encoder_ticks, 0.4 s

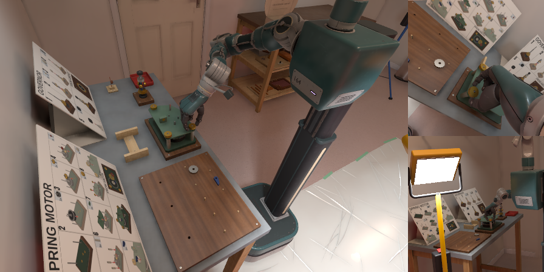R joints 33 58 -51 135 32 -78 55, 430 -137 96, -1 0 -100, 99 17 -1, 18, tips 12 23 125, 20 68 126, 7 45 70, -10 43 61, -22 41 55. Torso joints 769. Base. Camera 659 470 671, -30 -65 -70, -93 36 7
2423,2706,1466,3580,2410,1160,2675,18,12,23,125,20,68,126,7,45,70,-10,43,61,-22,41,55,769,0,0,2048

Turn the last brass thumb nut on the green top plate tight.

2421,2707,1466,3581,2409,1160,2675,0,6,39,124,27,53,123,7,45,70,-10,42,61,-21,41,55,769,0,0,2048
